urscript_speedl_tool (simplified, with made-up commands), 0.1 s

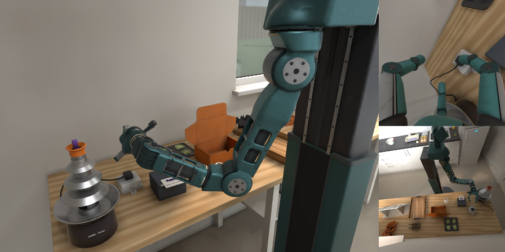R -245 398 829, -43 55 72, 28 84 -48, 80, tips 0 -48 153, 42 24 153, -42 24 152. Base. Camera 1387, -1 36 93, 100 3 0

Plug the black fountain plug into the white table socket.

halt
